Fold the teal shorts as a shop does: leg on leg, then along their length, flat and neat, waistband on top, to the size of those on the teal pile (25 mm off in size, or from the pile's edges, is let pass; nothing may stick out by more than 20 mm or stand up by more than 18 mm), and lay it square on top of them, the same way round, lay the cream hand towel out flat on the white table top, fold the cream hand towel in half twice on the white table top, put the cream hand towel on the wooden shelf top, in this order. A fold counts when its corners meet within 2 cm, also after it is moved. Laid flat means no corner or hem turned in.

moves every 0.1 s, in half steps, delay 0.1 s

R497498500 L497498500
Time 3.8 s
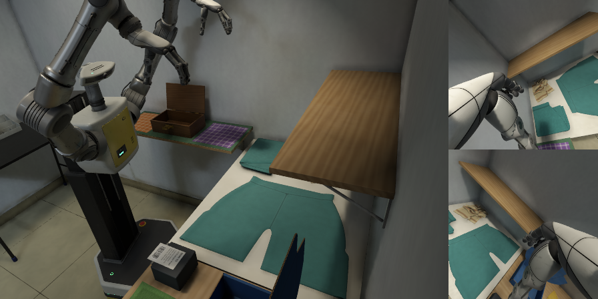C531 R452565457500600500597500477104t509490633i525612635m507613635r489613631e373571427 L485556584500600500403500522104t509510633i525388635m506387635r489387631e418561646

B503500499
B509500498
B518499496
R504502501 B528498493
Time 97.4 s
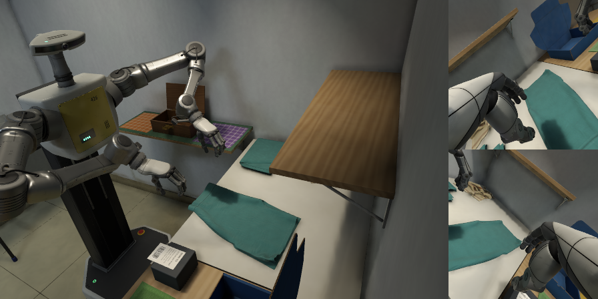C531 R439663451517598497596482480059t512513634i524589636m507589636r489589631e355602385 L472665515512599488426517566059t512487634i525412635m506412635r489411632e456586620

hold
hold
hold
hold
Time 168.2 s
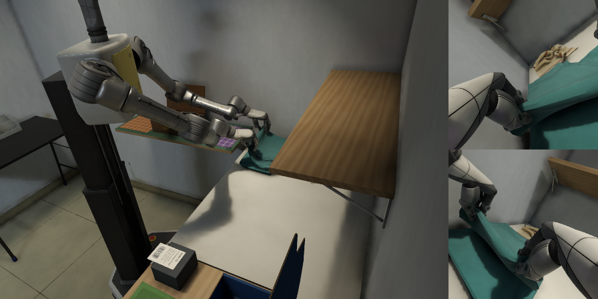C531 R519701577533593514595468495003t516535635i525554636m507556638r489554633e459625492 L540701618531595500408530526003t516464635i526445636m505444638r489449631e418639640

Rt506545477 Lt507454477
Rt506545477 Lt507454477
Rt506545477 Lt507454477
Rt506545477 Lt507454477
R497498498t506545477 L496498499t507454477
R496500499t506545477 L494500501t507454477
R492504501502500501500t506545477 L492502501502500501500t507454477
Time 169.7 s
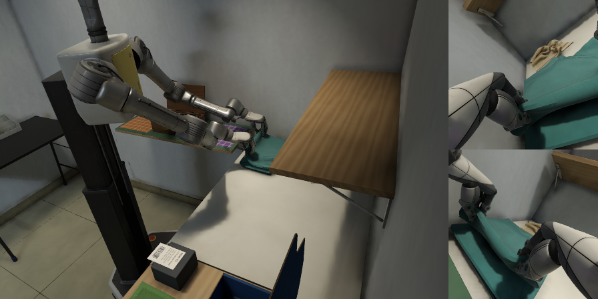C531 R515707579529594515596471495003t516535635i525554636m507556638r489554632e456628495 L536707620527596501407526526003t516464635i526445636m505444638r489449631e416639641

R489514502502500504500t506545477 L488516503t507454477
R489516502502500504500t506545477 L490514503502500504500t507454477
R489516502502500504500t506545477 L489516502504500505500t507454477
R490516500502500504500t506545477 L492514501t507454477
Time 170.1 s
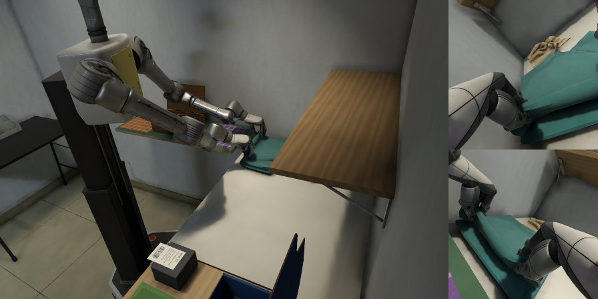C531 R513711580527595517596473494003t516535635i525554636m507556638r489554632e453629497 L534711621525597502407524527003t516464635i526446636m505444638r489449631e416639640

R492514501502500504500t506545477 L492514501502500504500t507453477
R493512500502500504500t506546477 L494512501502500504500t507453477
R494510498502500504500t506546477 L496512499502500504500t507453476
R496510499t506546477 L496510499t507453476
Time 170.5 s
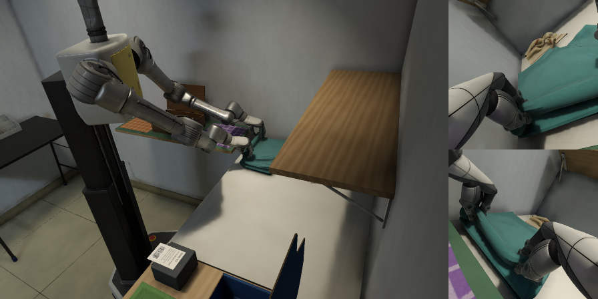C531 R512714581525595518597476494004t516535635i525554636m507556638r489554632e451631498 L533714622523597504406521527003t516464636i526446636m505444638r489449631e417640640

Rt506546477 Lt507453476
Rt506546477 Lt507453476
Rt506546477r500492496 Lt507453476
Rt506546477 Lt507453476
R497502498t506546477 L498502499t507453476
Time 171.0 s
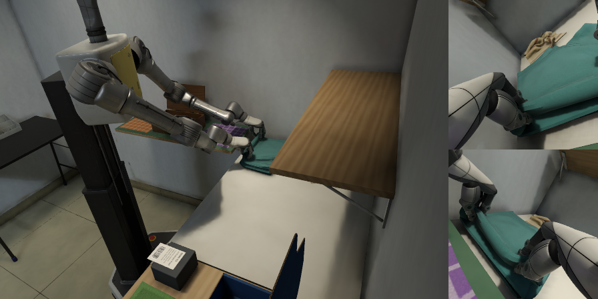C531 R512714581525595518597476494004t516535635i525554636m507556637r489554632e450631499 L532714622522597504406520527003t516464636i526446636m505444637r489449631e417639640

R499496494500500500500t506546477 L502496497500500500500t507453476
R505486494t506546477 L507486493497502498500t507453476
R509472491498502496500t506546477e519484494 L513472489496502495500t507453476
R515460489496502495500t506546477e526480491 L519460487496502495500t507453476
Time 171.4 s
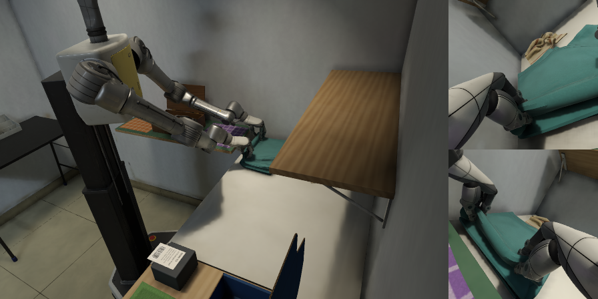C531 R512713581525595518597476494004t516535635i525554636m506556637r488551631e452630498 L533713621523597503406521527003t516464636i526446636m505444637r489449631e417639640

R519452487495502494500t506546477e525478489 L522452486496502492500t507453476e519482514
R521450485496502492500t506546477e525478489 L526448484496502492500t507453476e521480512
R523448485496502492500t506546477 L527448483496502492500t507453476e523484506
R526450484496502492500t506545477 L529448484495502494500t507453476e522486504
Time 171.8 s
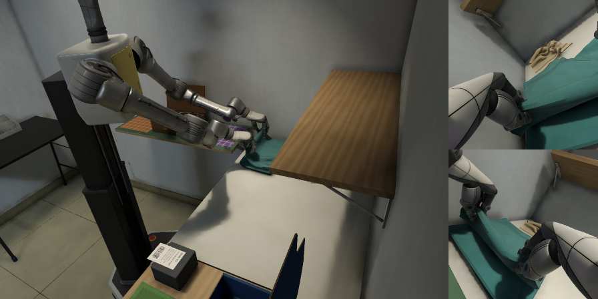C531 R517704578530594514595471493003t516535635i525554636m506556638r488551631e458626495 L539704619528596500408526528003t516464636i526446636m505444638r489449631e419636642

R527452483495502494500t506545477 L529450484495502494500t507453476i493524488e523488502
R527452483496500495500t506545477 L530450482497500493500t507453476e526488499
R530454479496500495500t506545477 L531452481497500493500t507453477e527490497
R531454478497500493500t506545477 L530454479496500495500t507453477
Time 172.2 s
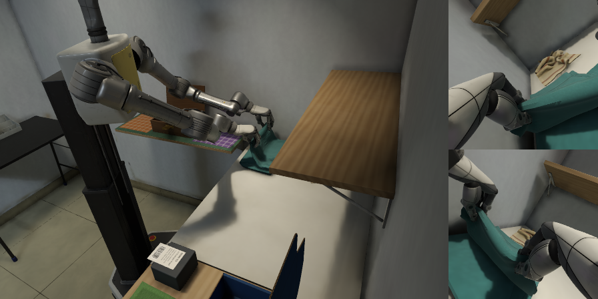C531 R523694575534593511594466493003t516535635i525554636m506556638r488551631e463621491 L546694615532595497409532528003t516464636i525445636m505444638r489449631e423634643

R531454478497500493500t506545477 L532454479496500495500t507453476
R532454479t506545477 L531452481497500493500t507453476
R534456477498500496500t506545477 L532454479t507453476
R532454479496500495500t506545477 L531454481498500496500t507453476
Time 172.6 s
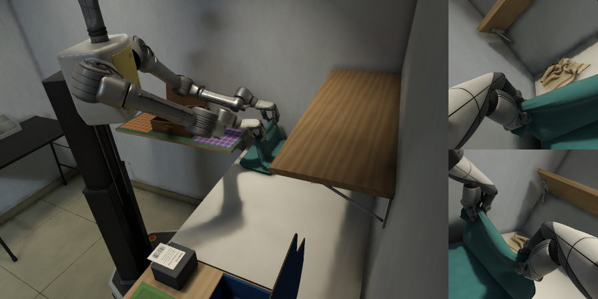C531 R531684571538592510592462494003t516535635i525554636m506556638r488551631e468616487 L553684611536593495411536527003t516464636i525445636m505444638r489449631e428633642

R534454477496500495500t506545477e521470488 L534452480496500495500t507453476
R531454481496498495500t506545477e521468488 L531452481497500493500t507453476
R531450481497500493500t506545477e518470488 L531450481497500493500t507453476
R530448479499500494500t506545477e518472486 L530448482t507453476
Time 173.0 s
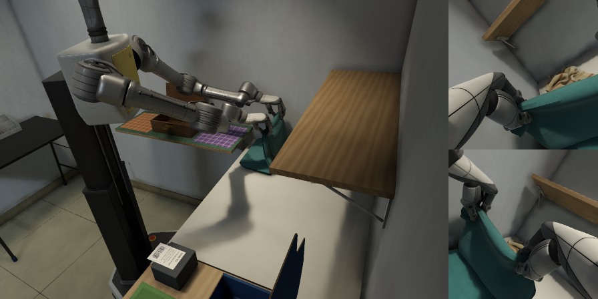C531 R539675567541591508591459495003t516535635i525554636m507556638r488551631e473610483 L561675607539592493412540527003t516464636i525445636m505444638r489449631e434630640

R530446479498500496500t506545477e518470486 L530446482498500496500t507453476
R530450479496500495500t506545477e515470489 L530448479496500495500t507453476
R530452479t506545478e514472491 L531450481497500493500t507453476
R532456479498500496500t506545478e513474489 L532454479t507453476
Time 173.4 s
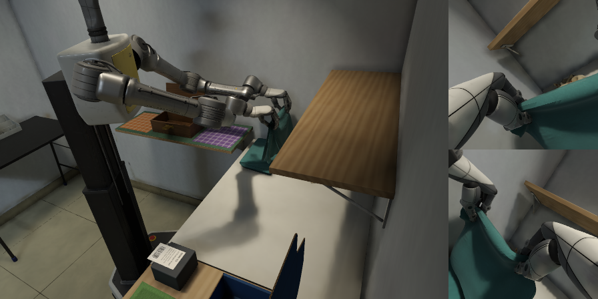C531 R546664563545589506590456496003t516536635i525554636m507556638r488550631e477604479 L568665603542590491413543526003t516464636i525445636m505444638r489449631e440627639

R535462479t506545478e511478491 L535462479500500497500t507453476
R536470477500500497500t506545477e509482491 L536468477t507453476
R535476476t506545477e508484496 L535476479t507453476
R531484478t506545478 L530482479t507453476
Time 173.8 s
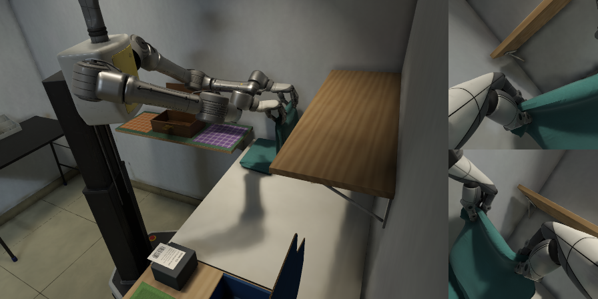C531 R554657559546589505589454496003t516536635i525554636m507556638r488550631e479599476 L576657599544589491414545526003t516464636i525445636m505444638r489449631e448624635

R523490482t506545478 L522488484t507453476
R513496489t506545478 L513494489t507453476
R502502494t506545477 L504502495t507453476
R496512499t506545477 L496512499t507453476
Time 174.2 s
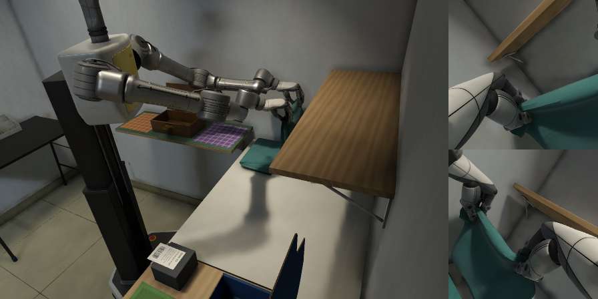C531 R560655556546588505589454496003t516536635i525554636m507556638r488550631e480597475 L582655596544589491414545526003t516464636i525445636m505444638r489449631e453622631

R493520500t506545478 L493520500t507453476
R490526500t506545478 L492524501t507453476
R487530501t506545478 L488528503t507453476
R482530504t506545477 L481530506t507453476
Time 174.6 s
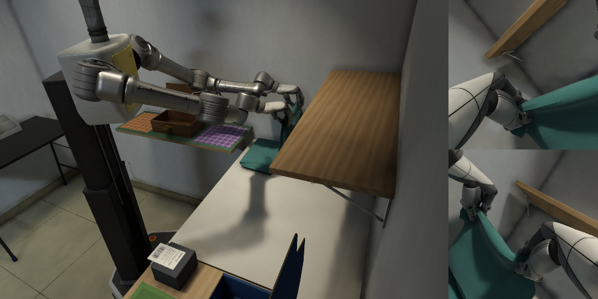C531 R559659557546588505589454496003t516536635i525554636m507556638r488550631e479600476 L582659597544589491414545526003t516464636i525445636m505444638r489449631e452623630

R474528509t506545477e490516517 L477528508t507453476
R471526509t506545478 L473524510t507453476
R473526510t506545478 L472526512t507453476
R473526510t506545478 L472526512t507453476
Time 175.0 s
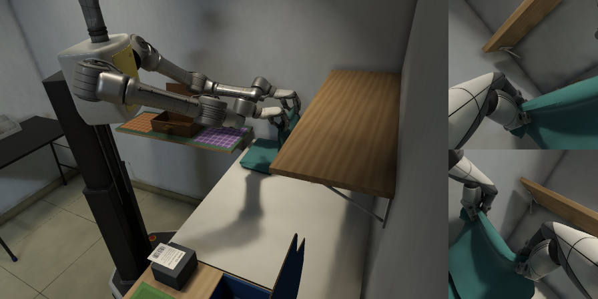C531 R555666558547588505588454496003t516536635i525554636m507556638r488550631e477604479 L578666599544589491414545526003t516464636i525445636m505444638r489449631e448627631

R473526510t506545477 L473526510t507453476
R473526510500500503500t506545477 L473526510t507453476
R473524510t506545478 L473526510500500503500t507453476
R471524509t506545478 L475524511t507453476
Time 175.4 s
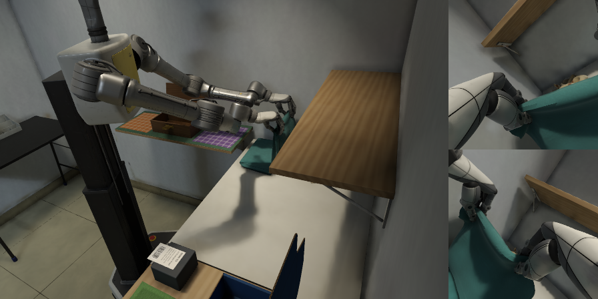C531 R550673561546589506589454496003t516536635i525554636m507556638r488550631e474608481 L572673601544589491414545526003t516464636i525445636m505444638r489449631e443631632

R471524509502500501500t506545478e489514515 L473524510500500503500t507453476
R473524510502500504500t506545477 L473524510t507453476
R473524510t506545477 L472524512502500504500t507453476
R473524510500500503500t506545477 L472522512t507453476
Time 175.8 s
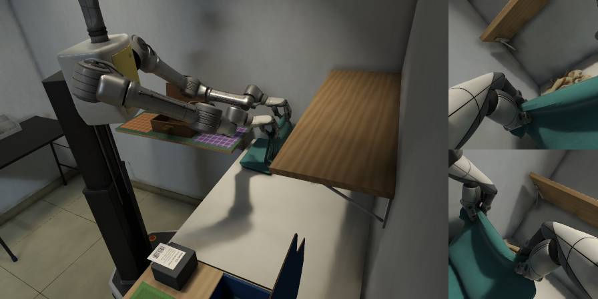C531 R545678564544589506590456495003t516536635i525554636m507556638r488550631e472612484 L567679604542590491414543526003t516464636i525445636m505444638r489449631e439633634

R470524511502500504500t506545478 L472522512502500504500t507453476
R470522511t506545478 L473524510502500504500t507453476
R473522510502500504500t506545477 L473524510502500504500t507453476
R473524510502500504500t506545477 L472524512502500504500t507453476
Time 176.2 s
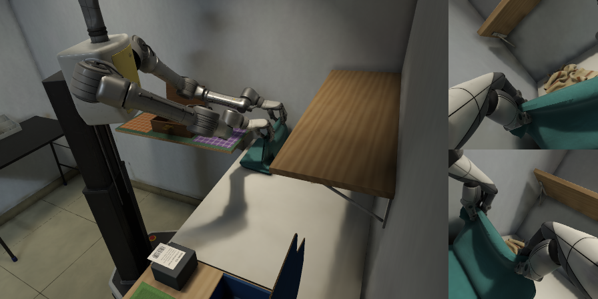C531 R539684567542590507591458495003t516535635i525554636m507556638r488550631e469616486 L561684607540591492412540526003t516464636i525445636m505444638r489449631e434634636

R472524512502500504500t506545477 L473522513t507453476
R470524511502500504500t506545477e487510518 L472522512502500504500t507453476
R471522509502500504500t506545477 L472524512504500505500t507453476
R473522510502500504500t506545477 L473522510t507453476
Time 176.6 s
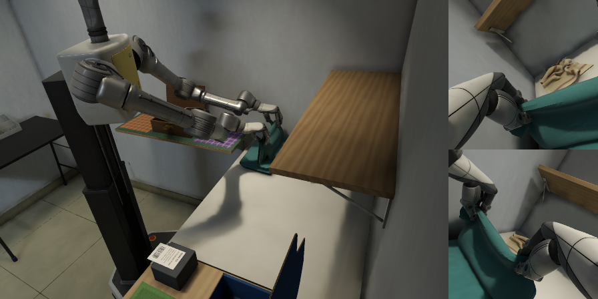C531 R533690570540591509592461494003t516535635i525554636m507556638r488550631e466619489 L556690610537593494411538527003t516464636i525445636m505444638r489449631e430635637

R472522512502500504500t506545477 L473524510502500504500t507453476
R470522511504500505500t506545477 L472522512504500505500t507453476
R471522509504498505500t506545477 L472522512504500505500t507453476
R473522510503498507500t506545477 L473522510503500507500t507453476
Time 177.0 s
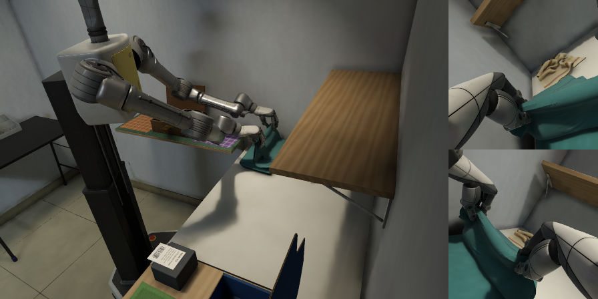C531 R528695573537592510593464493003t516535635i525554636m507556638r488550631e462622491 L550695613534594496410534528003t516464636i525445636m505444638r489449631e427636639

R476520510t506545477 L476518510t507453476
R480514508502500504500t506545477 L481514509502500504500t507453476
R483510503t506545477 L485510507t507453476
R489506502t506545477 L489504502500500503500t507453476
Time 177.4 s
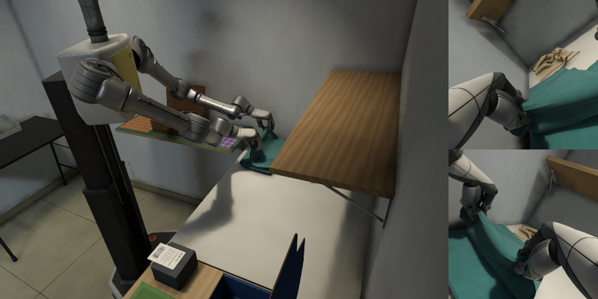C531 R523700575533593512594467493003t516535635i525554636m506556638r488550630e459625493 L545700615531595497409531528003t516464636i525445636m505444638r489449631e424636640

Rt506545477 Lt507453476
Rt506545477 Lt507453476
Rt506545477 Lt507453476
R497496498t506545477 L498498499t507453476
R498494496t506545477 L500494497t507453476
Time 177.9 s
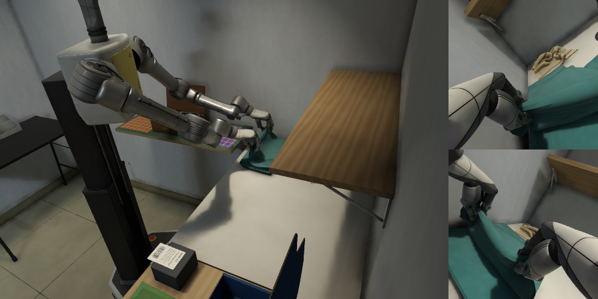C531 R522701576533594513594468493003t516535635i525554636m506556638r488550630e458626493 L544701616530595497409529528003t516464636i525445636m505444638r489449631e423636641

R502488494t506545477 L504488495501500498500t507453476
R506482492t506545477e512488497 L507482493500500497500t507453476
R513474489500500497500t506545477e515484496 L511474491t507453476
R517468487498500496500t506545477e517482493 L515466489498500496500t507453476
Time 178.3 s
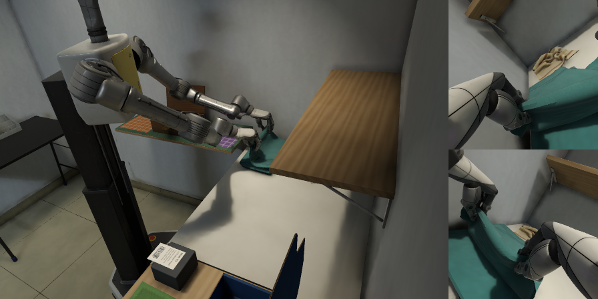C531 R523699575533594513594468493003t516535635i525554636m506556638r488550630e460624492 L545700615531595497409530528003t516464636i525445636m505444638r489449631e424636640

R518462486496500495500t506545477 L519462487498500496500t507453476
R521460485496500495500t506545477 L521460485498500496500t507453476
R523458485498500496500t506545477 L523456485497500493500t507453476
R522458484498500496500t506545477 L523458485t507453476
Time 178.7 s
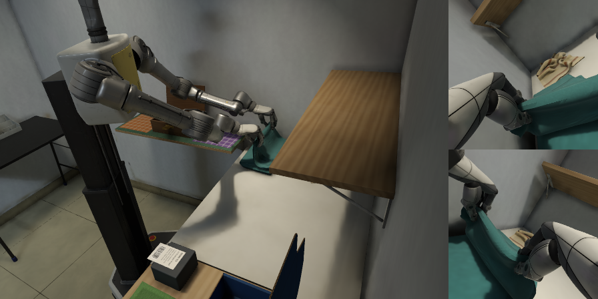C531 R527692573536593511593464494003t516535635i525554636m506556638r488550630e464621490 L550692613533594496410533528003t516464636i525445636m505444638r489449631e426635641

R522460484498500496500t506545477 L523458485498500496500t507453476
R524460483498500496500t506545477e520476492 L523458485498500496500t507453476
R523458485498500496500t506545477e520474492 L522460486498500496500t507453476
R522458484498500496500t506545477e519476491 L523458485496500495500t507453476
